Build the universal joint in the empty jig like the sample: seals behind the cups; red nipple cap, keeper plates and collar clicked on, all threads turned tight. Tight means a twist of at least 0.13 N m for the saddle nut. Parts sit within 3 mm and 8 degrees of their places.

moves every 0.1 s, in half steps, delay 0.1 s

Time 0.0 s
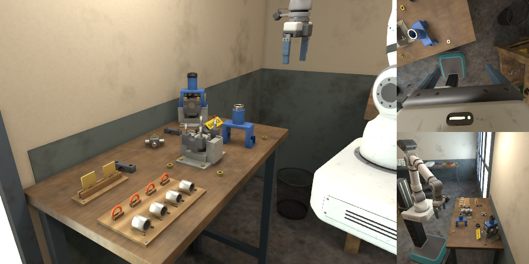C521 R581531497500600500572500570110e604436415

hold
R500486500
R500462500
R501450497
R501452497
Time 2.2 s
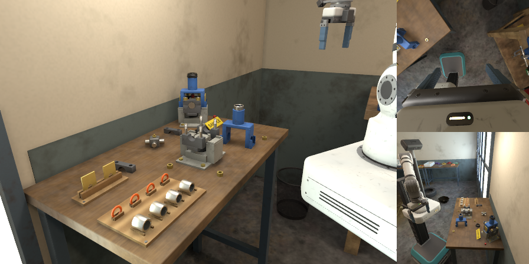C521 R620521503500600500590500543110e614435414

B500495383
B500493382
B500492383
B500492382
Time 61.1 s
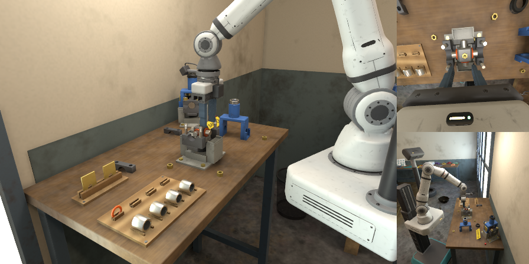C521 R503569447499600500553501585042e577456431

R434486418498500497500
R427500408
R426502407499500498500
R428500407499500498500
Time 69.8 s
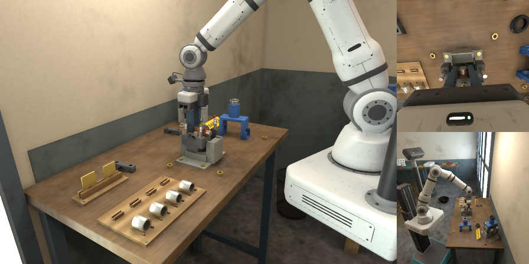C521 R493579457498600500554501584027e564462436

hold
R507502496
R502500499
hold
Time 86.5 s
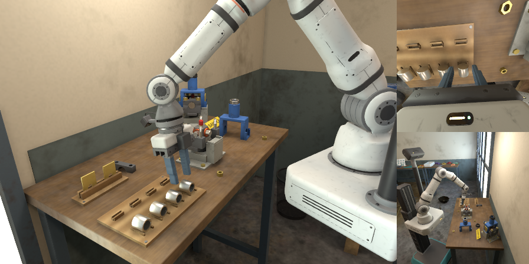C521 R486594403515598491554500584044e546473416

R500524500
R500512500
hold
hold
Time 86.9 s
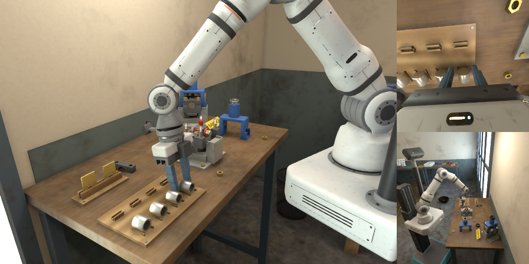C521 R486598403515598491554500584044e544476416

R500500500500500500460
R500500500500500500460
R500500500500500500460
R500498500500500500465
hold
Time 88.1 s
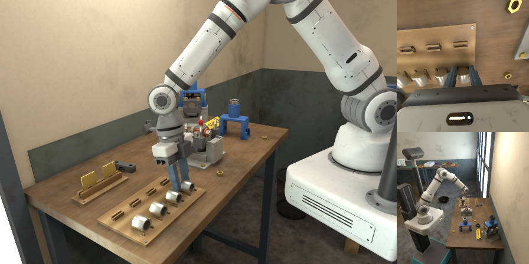C521 R486598403515598491554500584029e544476416

R500418500
R501402502
R503392512
R505396525500494500500
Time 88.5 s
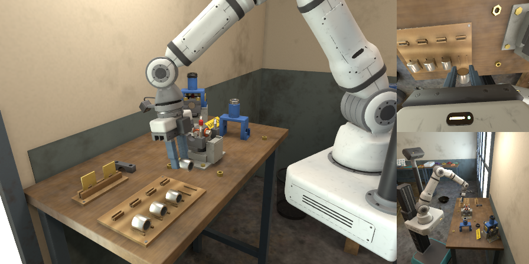C521 R486580404515598491554500584029e551469417

R506424538500464500500
R505456545502430499500
R505478553502412499500
R504486560500408500500
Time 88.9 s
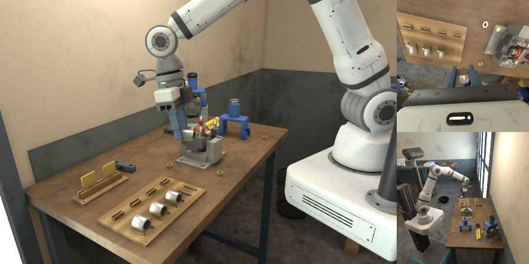C521 R487565412517599496521500598029e559464419

R507492568500406500500
R506498570500406500500
R505502569502406499500
R506506566502408499500
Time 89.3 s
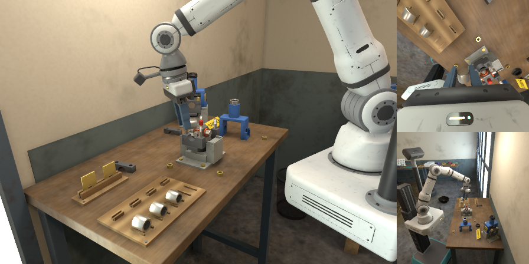C521 R488565429514599509446500584029e562462423

R504518555500424500500
R502532540500446500500
R499542522500472500500
R500542507
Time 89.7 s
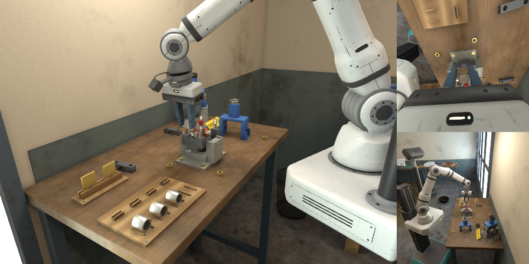C521 R489570437510599514417500555029e562462425

R500524500
hold
R502498499
hold
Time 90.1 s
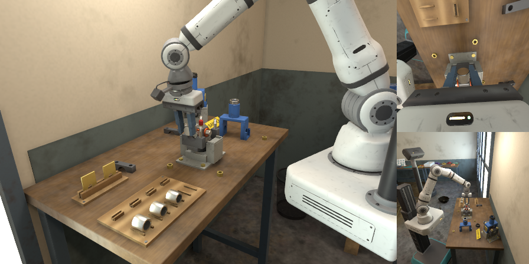C521 R488574438509599514416500554029e560464426

hold
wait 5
R501510502502498499500
R501520502
R503524501
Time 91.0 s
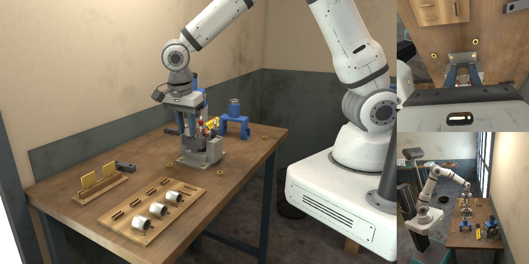C521 R489576438510598514416500554029e560464426

R504522502
R507514508
R506508510
hold
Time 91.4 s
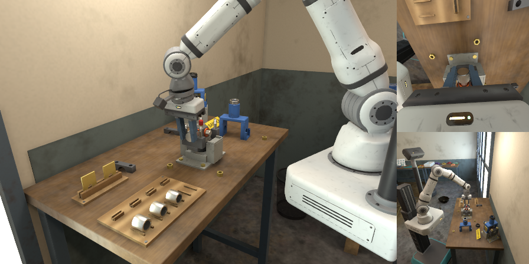C521 R490580439510598514416500554029e558465426

hold
hold
R500500500500500500510
R500500500500500500507
hold
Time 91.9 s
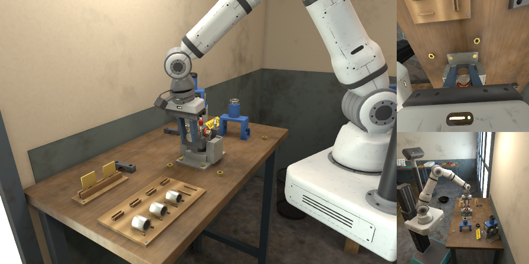C521 R490580439510598515416500554031e558465426

hold
hold
hold
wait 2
R494496490
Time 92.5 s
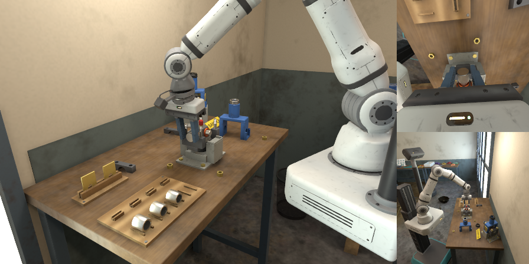C521 R490580439510598515416500554036e558465426

R486494480500500500472
R490496483
R496498493
R500498500
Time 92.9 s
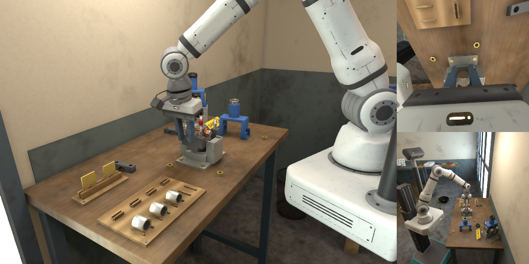C521 R488579437510598515416500554018e557465425

hold
hold
hold
hold
R505498509
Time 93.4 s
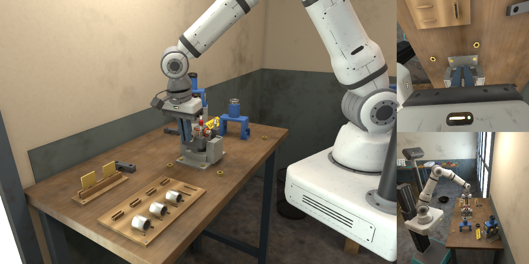C521 R488579437510598515416500554006e557465425

R512496516
R513498518
R508502514
R506504510
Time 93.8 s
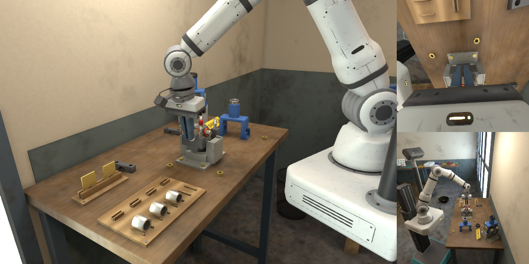C521 R490579439509599514416500554006e558465426

R506506510
hold
R506502506
hold
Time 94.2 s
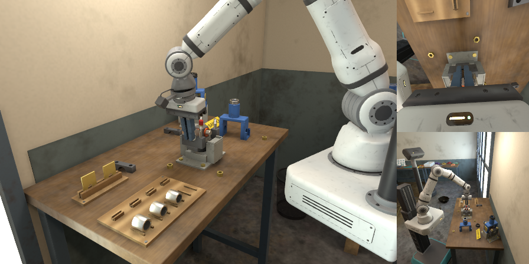C521 R490580440509599514416500554006e558464427

hold
hold
R495490491
R487474477502500499538
R484450472500502500500
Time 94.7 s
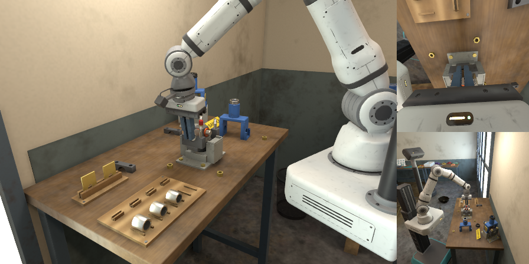C521 R490578439509599514416500554006e559464426

R489436472500510500500
R488462451500546500500
R483504422500582500500
R478530405500598500500
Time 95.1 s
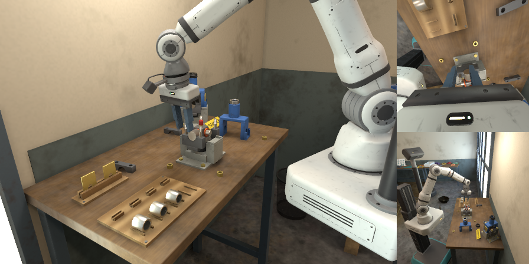C521 R487569430512599512431500572034e560463424

R477532400500602500500
R477530400500604500500
R476532401498604501500
R476532406498600501500
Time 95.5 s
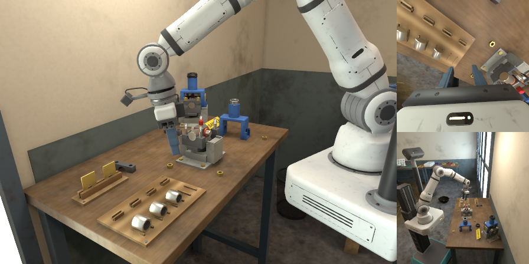C521 R481577406517599499509499600044e550471416

R479532415498592501500
R485538442498562501500
R491540473498528501500
R498526492
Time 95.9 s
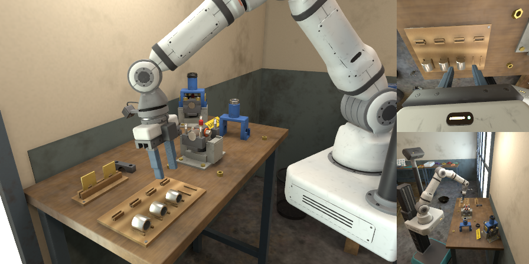C521 R478584393515599491552500585044e546474412

hold
R500500500500500500500
R501500502
hold
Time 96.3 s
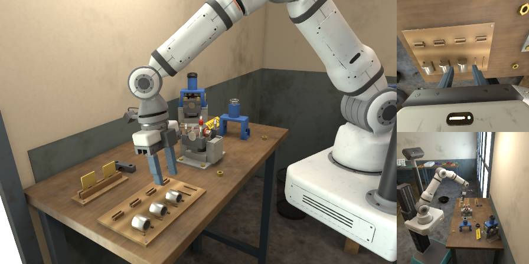C521 R477586393515598491554500584044e544475411

hold
hold
R501518497
R504536495
R504546495
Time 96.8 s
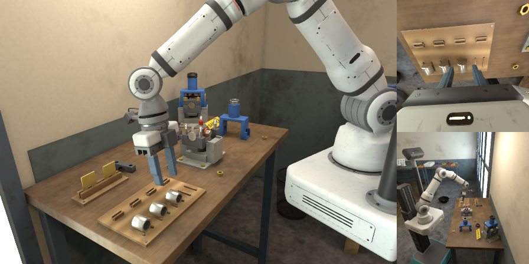C521 R478588393515598491554500584044e544476411

R502544496
R501534497
R500524500
hold
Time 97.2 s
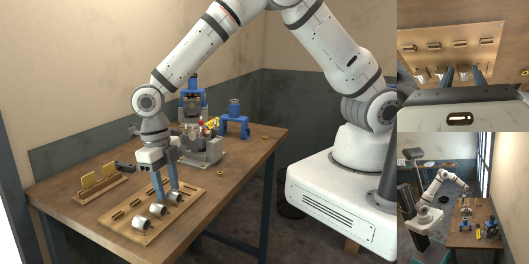C521 R478597392515598491554500584044e540480410

R500502500
R500500500500500500460
R500500500500500500460
R500500500500500500460
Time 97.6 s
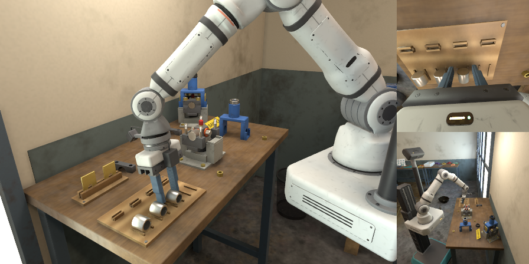C521 R478598392515598491554500584044e540480410

R500500500500500500461
hold
hold
hold
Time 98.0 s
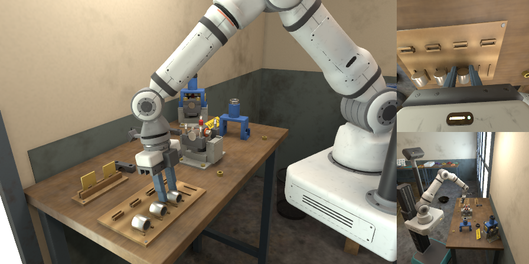C521 R478598392515598491554500584029e540480410

hold
R500474500
R500446500
R503414501
R503396501
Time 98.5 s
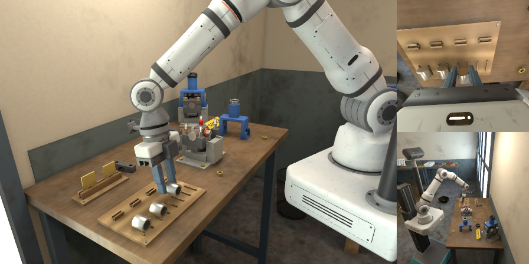C521 R478591392515598491554500584029e542478410

R505384509
R510388522500506500500
R520410551500528500500
R531440579499552498500
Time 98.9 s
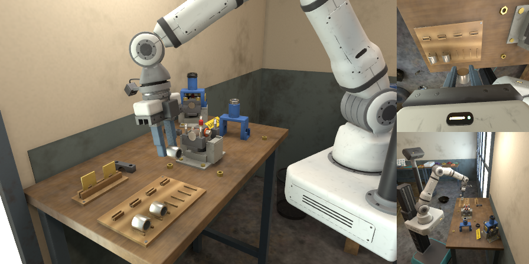C521 R480567395514599490557500582029e553469413

R539470600499564498500
R543490607500566500500
R544498609502564499500
R544500609502564499500
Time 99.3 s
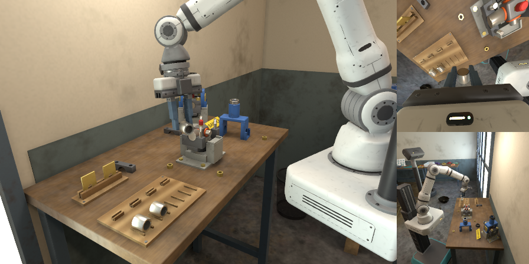C521 R488561417508598484588500547029e565461423

R542500610502564499500
R542500610500564500500
R542498610500564500500
R543500611502564499500
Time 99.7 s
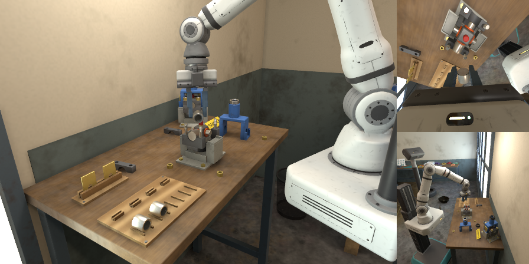C521 R497561440500598482600500500029e574457431

R543502611502564499500
R540506606500562500500
R532528583500548500500
R520552555502530499500
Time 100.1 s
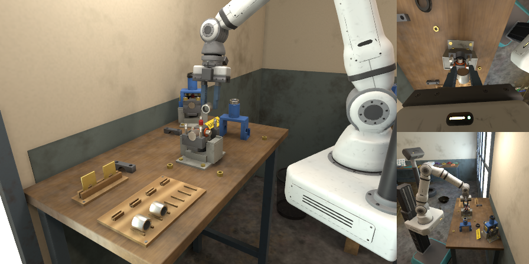C521 R506563464492598483589500455029e581455437

R509560527502514499500
R502550508
R500528500
hold
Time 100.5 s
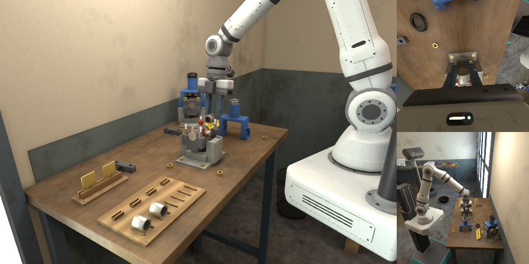C521 R508574469491598485584500446029e577458442

hold
hold
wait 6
R499510498
R499520498
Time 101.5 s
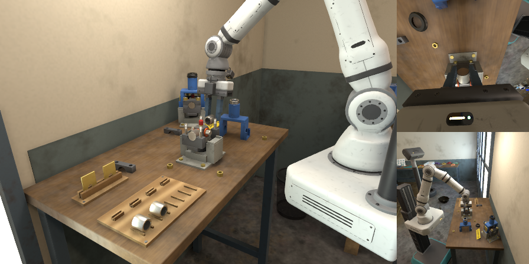C521 R508574469491598485585500447029e576458442

R498524497
R498520497
R496512493
R493506492
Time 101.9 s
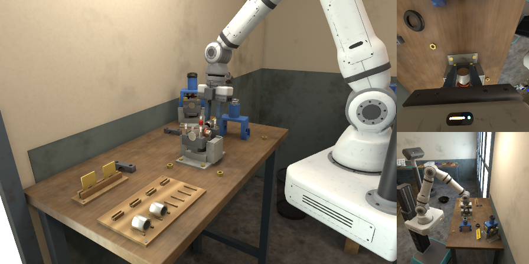C521 R508579468491598485585499447029e574459443

R496500493
hold
hold
hold
